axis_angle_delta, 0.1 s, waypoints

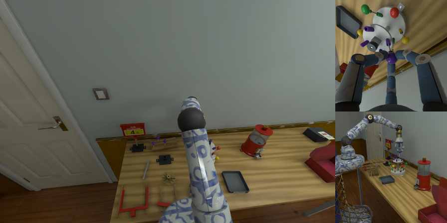R 581 -152 223, -15 -30 -94, 99 1 -16, 17, tips 0 -15 145, 15 9 145, -15 9 145. Base. Camera 27 141 845, 80 -9 -59, -12 -99 0

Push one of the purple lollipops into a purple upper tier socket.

position: -0.2 -0.1 -0.2; rotation: 0.65 -0.72 -0.26 0.8; gripper: 0.4; thumb: 0.0 0.3 -0.1; index: -0.5 -0.3 -0.2; middle: 0.5 -0.3 -0.2
base: 0.0 0.0 0.1
